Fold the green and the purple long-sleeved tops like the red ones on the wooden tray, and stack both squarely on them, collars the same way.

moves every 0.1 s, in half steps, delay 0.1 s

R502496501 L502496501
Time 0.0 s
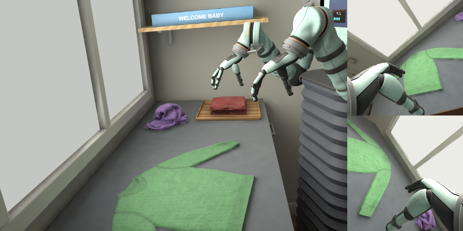C519 R544570530500600500401500487081t513490603i518589604m503590605e616572561 L561559453500600500599500513081t513510603i518411604m503410605e630571452

R502502501e495504513 L503502499e498506489
R503514499e485512535 L503514499e496518471
R503528499e478524547 L502528501e492534460
R502540501e474532550 L502540501e491544456
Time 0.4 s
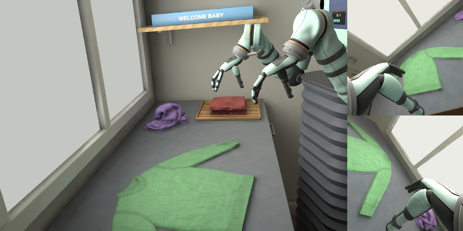C519 R544572530500600500401500487081t513490603i518589604m503590605e615573565 L561562453500600500599500513081t513510603i518411604m503410605e630573449

R502550501e483538539 L501550498e496548464
R501550498e494542517 L500550500e500548483
R503540499e496544500 L502542501e497546501
R504536501e497546497 L504538500e494544500
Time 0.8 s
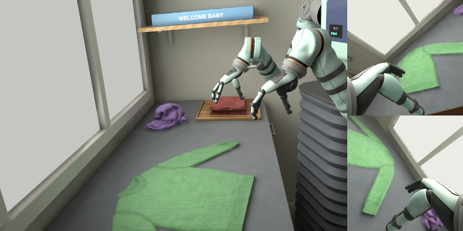C519 R544584530501600500401501487081t513490603i518589604m503590605e611581573 L561573453500600500599500513081t513510603i518411604m503410605e629583441

R502536501e496546494 L503536499500500500500e489544494
R502536501e494546493 L502536501e488544491
R500538500e496546494 L502538501e491544496
R501538498e494546498 L502538501e493546506
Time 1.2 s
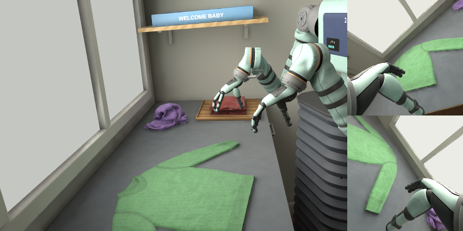C519 R544593530501600500401501487081t513490603i518589604m503590605e611592572 L561582453500600500599500513081t513510603i518411604m503410605e628593440

R503532499500500500500e488542504 L503532499e491544518
R504522501e484542496 L503522499e485542533
Re490526492 Le488524525
L502498501
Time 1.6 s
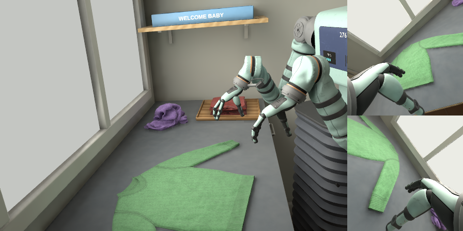C519 R544600530501600500401501487081t513490603i518589604m503590605e609602572 L561589453500600500599500513081t513510603i518411604m503410605e626603443

hold
hold
hold
hold
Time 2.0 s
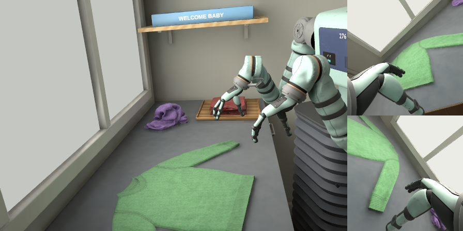C519 R544599530500600500401500487081t513490603i518589604m503590605e608603571 L561589453500600500599500513081t513510603i518411604m503410605e625604445

B501504497
B504512491
B508522483
B513532476
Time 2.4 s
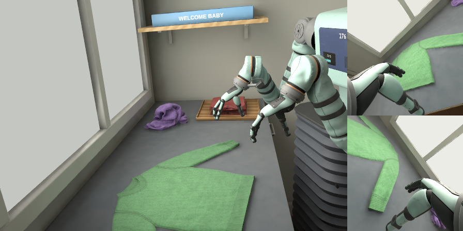C519 R544600529501600499401500489081t513490603i518589604m503590605e609603569 L559588452500600499599500511081t513510603i518411604m503410605e624604443

B516541470
R498498493 B519548464
B522553459
B523558455
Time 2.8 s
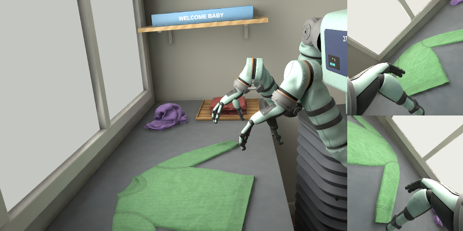C519 R541599519501600500400501499081t513490603i518589604m503590605e610603554 L549589440500600500600500501081t513510603i518411604m503410605e614604427

B524560454
B525560454
B524559455
B522555458
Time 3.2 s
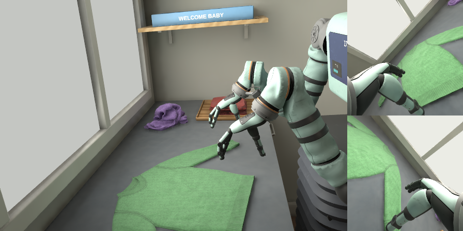C519 R537599506501600500401501513081t513490603i518589604m503590605e610603533 L533589427500600500599500487081t513510603i518411604m503410605e596604406

B520550462
B517543467
B513535473
B510526480
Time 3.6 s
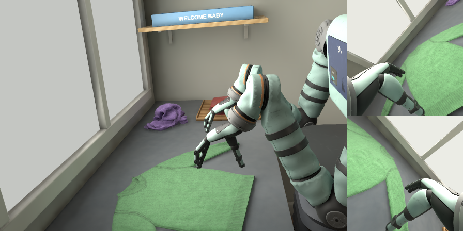C519 R531599496501600500403501524081t513490603i518589604m503590605e607603514 L519589419501600500597499476081t513510603i518411604m503410605e578604390

B506516488
hold
hold
Lm500501500 B500500500
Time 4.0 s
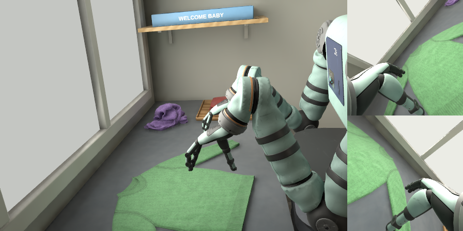C519 R530599494501600500404501527081t513490603i518589604m503590605e606603507 L515589417501600500596499473081t513510603i518411604m503410605e572604385

R494498498t500506501i500494501m500494500 L493496502500504500500t500494501i500506501m500506500
R479498492500502500500t500511501i500489501m500488500 L477500498500508500500t500489501i500511501m500512500
R467498492500506500500t500511501i500488501m500488500 L461500502500514500500t500489501i500512501m500512500e447490454
R456498492500508500500t500512500i500489500m500488500e458488510 L448500508502522501500t500488500i500511500m500512500e417478419
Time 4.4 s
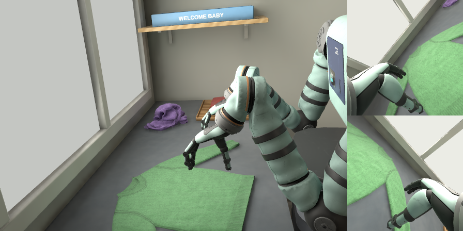C519 R528600494501600499404501528071t513497605i518580606m503582605e604602507 L512589418500600499595499469071t513503605i518420606m503419605e569603384

R446500490500510500500t500511500i500489500m500488500e447480521 L436502512502528501500t500489500i500511500m500512500e410468410
R438500489499512502500t500512500i500489500m500488500e444480511 L429506513500532500500t500488500i500511500m500512500e424464435
R437500491501512503500t500505500i500498500m500498500 L427508513502532501500t500495500i500502500m500502500
R442504491501510503500t501518498i500490499m500495499 L429510512502530501500t501482498i500510499m500506499
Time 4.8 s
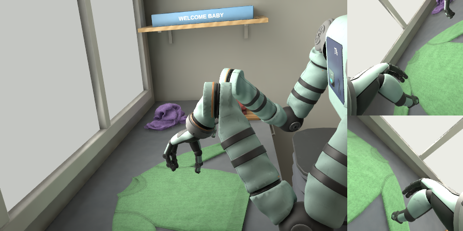C519 R514600492501600500407501536045t513510605i518567606m503568605e593599509 L497591420501600499586499449045t513490605i518433606m504433605e552597368

R444506489499510502500t500502500i500497500m500497500e454476504 L432512510501528503500t500498500i500503500m500502500
R445506492499510502500t501510499i500491499m500494499e452470520 L436516512501528503500t500492499i500508499m500505499
R446508495499510502500t500495500i500502500m500499500e455470517 L440520511501526503500t499505500i500498500m500501500
R449510493499508502500 L442522512501524503500i500498500
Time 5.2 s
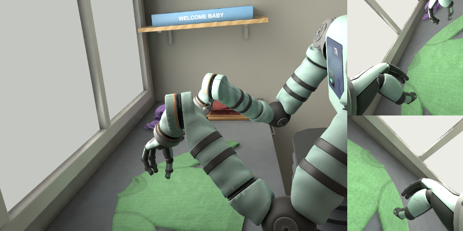C519 R501602490500600500410500543031t513519604i518561605m504564605e583594509 L482595423501600499573499432032t513482604i518438605m504436605e543592365

R453510493499508502500 L444522511502522501500
R455510494499508502500 L449524511502522501500
R457512494499508502500 L452528509501520503500
R459514495501508503500e466472504 L453530510501518503500
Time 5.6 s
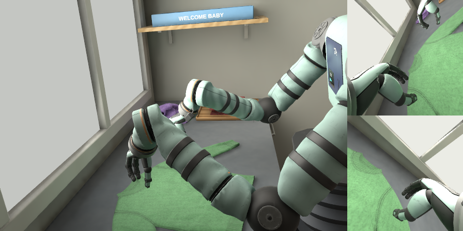C519 R490605488500600500413500549038t513514604i518565605m503565605e575589508 L470600425501600500560499420038t512486604i518436605m504436605e537587367

R461516496501506503500e465466512 L458530510499518502500
R465518497500506500500e468470505 L460532508499516502500
R467524496498506499500 L465536508499514502500
R471530498499506502500 L467540507501514503500
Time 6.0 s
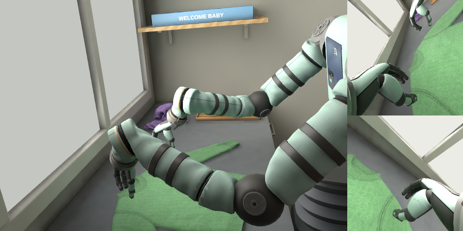C519 R481610487501600500416500554038t513514604i518565605m503565605e567583509 L460608427500600500550500413038t512486604i518436605m504436605e532582371

R477534498499506502500 L474542505502510501500
R482534497 L483540504500506500500
R489526500499502502500 L490528505499504502500
R496514500 L495514502499504502500
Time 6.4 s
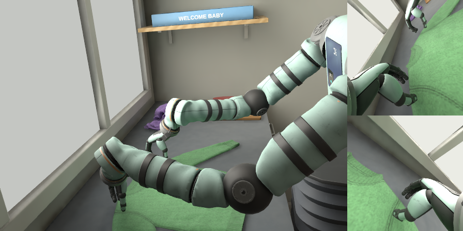C519 R476618487500600500418500557038t513514604i518565605m503565605e564580506 L454618428500600500543500410038t512486604i518436605m504436605e528579375

R500504500 L500504500
hold
hold
hold
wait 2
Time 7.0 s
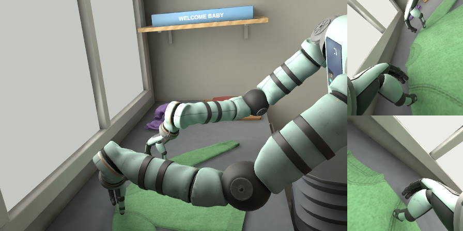C519 R475620487500600500418500557038t513514604i518565605m503565605e563580505 L453620428500600500542500409038t512486604i518436605m504436605e528578376

R504494500 L504494501
hold
L504494500
hold
hold
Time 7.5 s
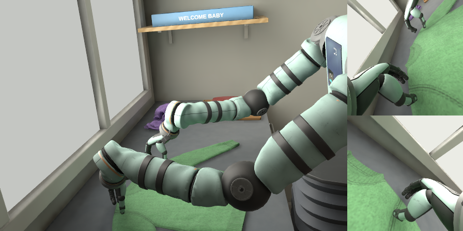C519 R476620487499600500418500557038t513514604i518565605m503565605e564580505 L454619428500600500542500409038t512486604i518436605m504436605e528578376

R504500500 L502502501
R504504500 L502506501
R504508500 L503508499
R506510500 L503508499
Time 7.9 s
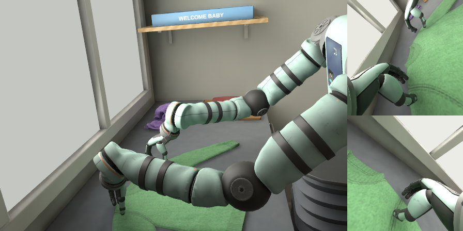C519 R476620487499600500418500557038t513514604i518565605m503565605e564580505 L453620428500600500542500409038t512486604i518436605m504436605e528578377

R506508500 L504508500
R504506500 L504506500
L502502501
L502498501
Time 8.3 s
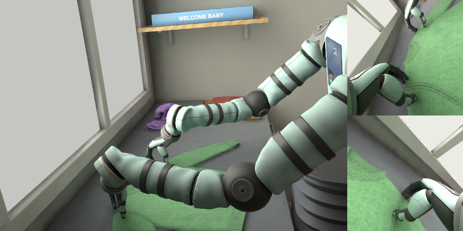C519 R476623487499600500418500557038t513514604i518565605m503565605e565581505 L454623428500600500542500409038t512486604i518436605m504436605e528579377

hold
hold
R502500501 L503500499
R502504501 L503504499
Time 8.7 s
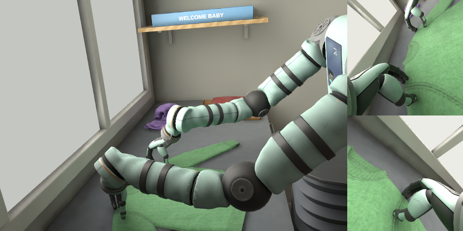C519 R476623486499600500418500557038t513514604i518565605m503565605e565581505 L453623428500600500542500409038t512486604i518436605m504436605e528579377

hold
hold
hold
R502502501 L502502501
R502504501t499500501 L502504501t500500501
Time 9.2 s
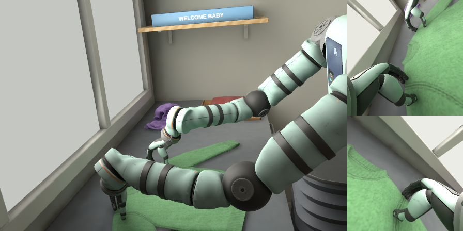C519 R476624487499600500418500557038t513514604i518565605m503565605e565581505 L453624428500600500542500409038t512486604i518436605m504436605e528579377

hold
R502504501
Lt501500500
Lt501500500
Rt500503500i500497500m500498500 Lt501497500i500502500m500502500
Rt500505500i500495500m500496500 Lt500495500i500505500m500504500
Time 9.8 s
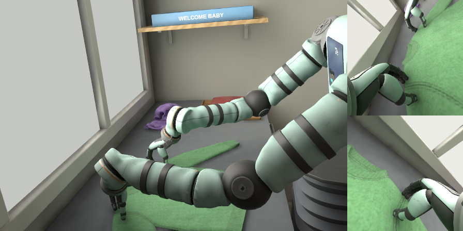C519 R476624486500600499418500557038t513514605i518565605m503565605e564581505 L453624428500600500542500409038t512486605i518436605m504436605e528578377

Rm500496500
Rt500506500i500495500m500496500 Lt500494500i500505500m500504500
Ri500495500m500496500 Li500505500m500504501
Rt500501499i500495500m500496500 Lt501494500i500505500m500504501
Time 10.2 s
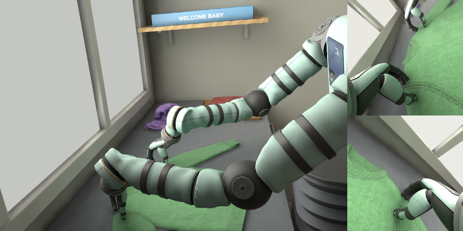C519 R476624486500600499418500557032t512516605i518560605m504561605e564581505 L454624428500600500542500409033t512485605i518438605m504440605e528578377

Ri500495500m500496500 Lt501499500i500506500m500505500
Ri500495500m500496500 Li500506500m500506500
Rt500501500i500495500m500496500 Li500507499m500506499
Rt500501500i500494500m500496500 Li500508499m500506499
